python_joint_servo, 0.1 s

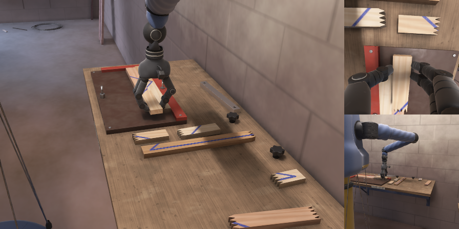R joints 89 37 -112 112 -69 -9 -8, 653 -172 890, -1 0 -100, -99 16 1, 39, tips 0 -31 175, 15 30 177, -15 31 177. Torso joints 824. Base. Camera 202 -1236 1475, 39 79 -48, 90 -43 2
arm.servo_j([1.555, 0.653, -1.961, 1.955, -1.205, -0.152, -0.137])
arm.gripper.move(0.039)
arm.move_thumb(0.000, -0.031, 0.175)
arm.move_index(0.015, 0.030, 0.177)
arm.move_middle(-0.015, 0.031, 0.177)
torso.move(0.824)
base.move(0.000, 0.000, 0.000)

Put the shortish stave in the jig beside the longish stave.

arm.servo_j([1.550, 0.653, -1.961, 1.951, -1.202, -0.155, -0.133])
arm.gripper.move(0.024)
arm.move_thumb(0.000, -0.007, 0.166)
arm.move_index(0.015, 0.010, 0.171)
arm.move_middle(-0.015, 0.011, 0.171)
